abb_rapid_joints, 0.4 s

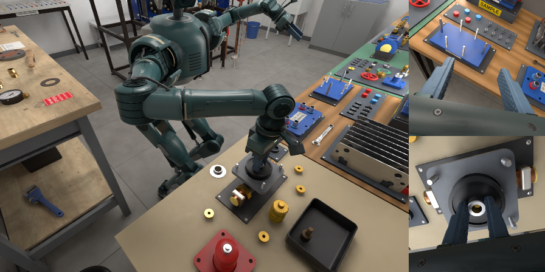R joints 109 60 -107 91 -80 89 50, 484 -356 899, 1 1 -100, -35 -94 -1, 23. L joints 123 92 -99 128 -111 64 40, 464 381 1047, 84 0 -55, 0 -100 -1, 60. Torso joints 280. Base. Camera 503 -777 1354, -31 67 -67, 90 43 1
T_ROB_R: MoveAbsJ [109.2,60.4,-107.0,91.4,-80.3,89.0,49.9], vmax, fine, tool0;
T_ROB_R: g_MoveTo 23.1;
T_ROB_L: MoveAbsJ [122.6,92.4,-98.7,128.1,-111.1,64.3,40.4], vmax, fine, tool0;
T_ROB_L: g_MoveTo 60.2;
Set_torso [280.1];
Set_base [0.0,0.0,0.0];

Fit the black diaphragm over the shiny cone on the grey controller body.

T_ROB_R: MoveAbsJ [107.5,60.7,-108.9,92.2,-81.3,85.5,50.1], vmax, fine, tool0;
T_ROB_R: g_MoveTo 0.1;
T_ROB_L: MoveAbsJ [122.4,92.5,-98.9,128.3,-111.5,63.9,40.6], vmax, fine, tool0;
Set_torso [282.6];
Set_base [0.0,0.1,0.0];
